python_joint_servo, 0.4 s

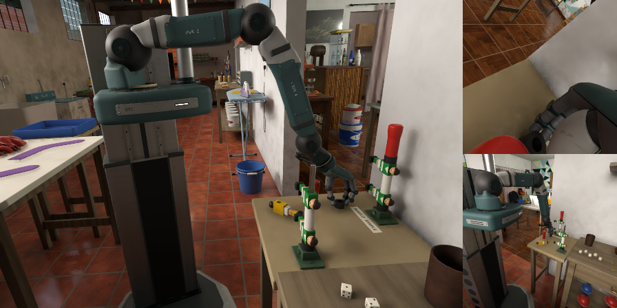R joints -68 76 85 -19 -13, 283 562 28, 14 -3 -99, 21 98 0, 24, tips 15 26 124, 21 64 126, 4 65 125. Torso joints 772. Base. Camera 856 -29 467, -88 34 -33, 37 93 -4
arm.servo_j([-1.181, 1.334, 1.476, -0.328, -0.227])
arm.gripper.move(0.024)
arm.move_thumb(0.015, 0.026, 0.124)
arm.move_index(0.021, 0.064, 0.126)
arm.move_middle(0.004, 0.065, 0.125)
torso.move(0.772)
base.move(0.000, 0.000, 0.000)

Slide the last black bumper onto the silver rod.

arm.servo_j([-1.147, 1.133, 1.700, -0.353, -0.228])
arm.gripper.move(0.009)
arm.move_thumb(0.017, 0.042, 0.120)
arm.move_index(0.021, 0.052, 0.122)
arm.move_middle(0.004, 0.060, 0.123)
